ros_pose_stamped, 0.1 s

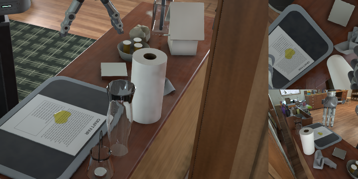R 434 330 275, 0 0 -100, 0 100 0, 152, tips 0 -92 176, 30 90 178, 0 90 178, -30 90 178. Camera 1683 -26 916, -76 32 -56, 35 93 5
pose: {position: {x: 0.4340, y: 0.3299, z: 0.2750}, orientation: {x: 0.000, y: -1.000, z: 0.000, w: 0.000}}
gripper: {position: 0.1523}
thumb: {thumb_x: 0.0000, thumb_y: -0.0923, thumb_z: 0.1761}
index: {index_x: 0.0303, index_y: 0.0901, index_z: 0.1782}
middle: {middle_x: 0.0000, middle_y: 0.0901, middle_z: 0.1782}
ring: {ring_x: -0.0303, ring_y: 0.0901, ring_z: 0.1782}

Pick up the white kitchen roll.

thumb: {thumb_x: 0.0000, thumb_y: -0.0913, thumb_z: 0.1761}
index: {index_x: 0.0303, index_y: 0.0891, index_z: 0.1782}
middle: {middle_x: 0.0000, middle_y: 0.0891, middle_z: 0.1782}
ring: {ring_x: -0.0303, ring_y: 0.0891, ring_z: 0.1782}
